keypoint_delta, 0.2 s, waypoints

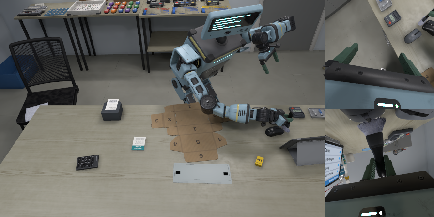R 682 1066 1069, 88 40 25, -27 -1 96, 24. L 643 892 1373, 48 86 -15, -68 26 -69, 110. Base. Camera 1169, -4 66 75, 100 6 0

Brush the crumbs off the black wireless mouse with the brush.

R510468503494501522507501476 L500500500501500500501500500 B500500500
